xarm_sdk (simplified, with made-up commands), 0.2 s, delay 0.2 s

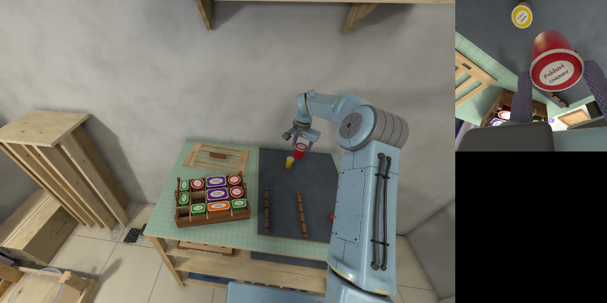R 699 -10 193, 1 0 -100, -50 -86 -1, 52. Camera 22 196 738, 73 10 -68, 13 -99 0
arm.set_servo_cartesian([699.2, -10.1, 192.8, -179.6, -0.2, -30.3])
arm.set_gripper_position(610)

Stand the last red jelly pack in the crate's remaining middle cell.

arm.set_servo_cartesian([650.0, 77.0, 194.4, -179.9, 0.2, -29.8])
arm.set_gripper_position(577)
